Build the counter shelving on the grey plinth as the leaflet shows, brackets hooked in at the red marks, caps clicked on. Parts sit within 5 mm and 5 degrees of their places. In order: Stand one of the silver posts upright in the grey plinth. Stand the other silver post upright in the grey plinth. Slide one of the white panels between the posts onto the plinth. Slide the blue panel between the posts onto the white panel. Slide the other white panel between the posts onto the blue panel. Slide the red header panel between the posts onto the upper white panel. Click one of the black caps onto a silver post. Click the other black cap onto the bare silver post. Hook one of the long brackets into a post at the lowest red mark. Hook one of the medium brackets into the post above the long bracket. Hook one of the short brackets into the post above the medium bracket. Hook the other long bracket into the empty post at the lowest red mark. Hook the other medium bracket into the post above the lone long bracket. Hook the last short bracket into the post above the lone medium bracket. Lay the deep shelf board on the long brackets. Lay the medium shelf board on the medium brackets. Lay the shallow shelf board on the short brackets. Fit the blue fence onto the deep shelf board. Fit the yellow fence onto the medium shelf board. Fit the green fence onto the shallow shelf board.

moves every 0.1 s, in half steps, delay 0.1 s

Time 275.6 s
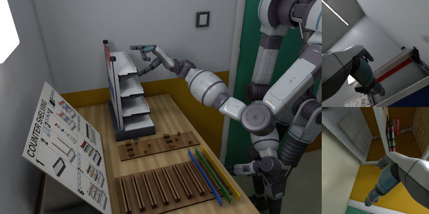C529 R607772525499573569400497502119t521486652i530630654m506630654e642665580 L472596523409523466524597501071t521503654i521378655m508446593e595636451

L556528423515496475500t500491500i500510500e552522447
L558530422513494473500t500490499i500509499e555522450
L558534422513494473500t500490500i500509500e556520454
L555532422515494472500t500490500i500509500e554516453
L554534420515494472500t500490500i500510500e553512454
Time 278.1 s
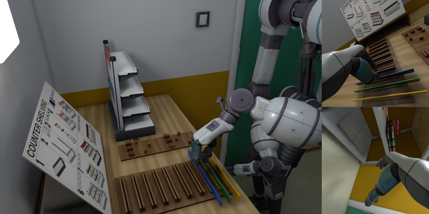C529 R607772525499573569400497502119t521486652i530630654m506630654e642665580 L533655417493600496587508549003t521458653i524426655m508445593e666621386

L503502494
hold
hold
L501522499497498503500
L500544497496498504500
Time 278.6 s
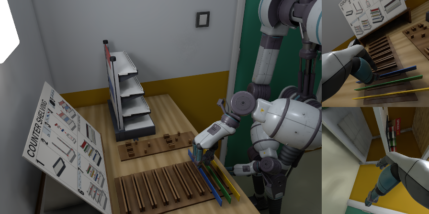C529 R607772525499573569400497502119t521486652i530630654m506630654e642665580 L534657416493600495587508549003t521459653i524425655m508445593e666621386

L501552499
L500542500499498501500
L500524500
L500508500
hold
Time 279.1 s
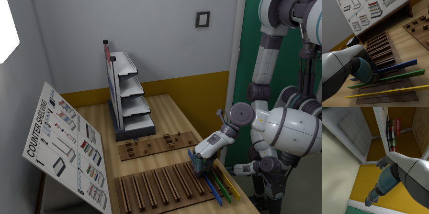C529 R607772525499573569400497502119t521486652i530630654m506630654e642665580 L534666415492600494586510550003t521459653i524425655m508445593e669624389

hold
L500502500t500498500i500502500
L500502500t500495500i500505500
L501502501i500506500
L503502500t500496500i501506500
Lt500496500i501506500
L500502500t500496500
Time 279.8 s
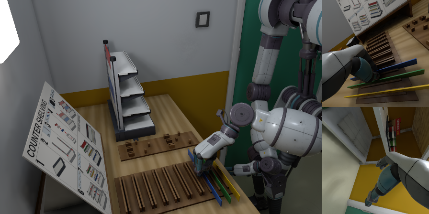C529 R607772525499573569400497502119t521486652i530630654m506630654e642665580 L534667416492600494586510550000t521454653i525432656m508445593e669625389

Lt500499500
Lt501495498i501507497m500500498
Lt501491497i501511496m500501496
L500498500t502490496i502510496
L500478500t502489497i502511497m500500496
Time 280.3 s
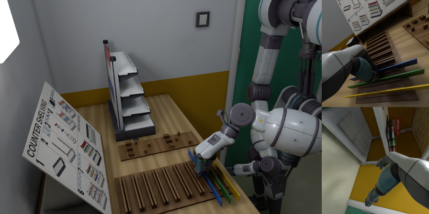C529 R607772525499573569400497502119t521486652i530630654m506630654e642665580 L534667416492600494586510550000t521452653i525434655m508446590e669625389

L500454503m500500496
L496430515500500503500t501490497m500500496
L490422535499500504500m500500496e468494495
L479442565497502508500
L469466589496502513500m501500496
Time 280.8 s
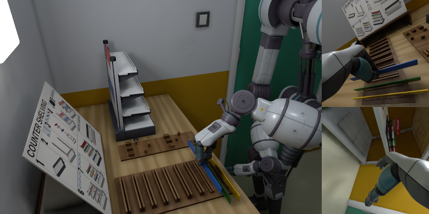C529 R607772525499573569400497502119t521486652i530630654m506630654e642665580 L532652421489599493586513550000t521453653i525435655m508446584e662624389

L466480600496500515500
L466480603496500515500t502489496i501509496m500499497
L466480603497500514500e441546563
L464480601497500514500e438540563
L464482601497500514500e440538567
